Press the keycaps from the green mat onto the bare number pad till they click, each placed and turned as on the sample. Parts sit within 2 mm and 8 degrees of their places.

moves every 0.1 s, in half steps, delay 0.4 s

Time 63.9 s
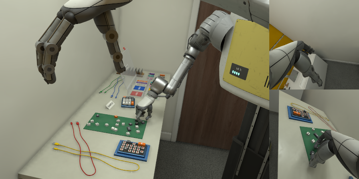C523 R525667531502600500418502443015t516529623i518573624m507547580r489544571e598552567 L481529342500600500588500548104t509510633i525388635m506387635r489387631e569507298

R502500500t500502500i500498500
R502506498500498500500t501506500i500495500
R502512498500496500500i500495500
R502512498t501506500i501494500
R504508501t501506500i501494500
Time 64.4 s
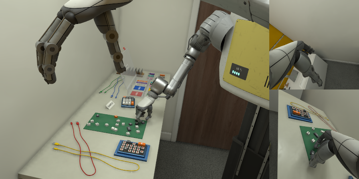C523 R525667531501600501418502443015t516529623i518573624m507547580r489544571e599553566 L481529342500600500587500548104t509510633i525388635m506387635r489387631e569507298

Rt501506500i501494500
Rt501506500i500494500
Rt500502499i500498499
Rt501505498i501496497m500500499r500500499
Ri501495496m500500496r500500497
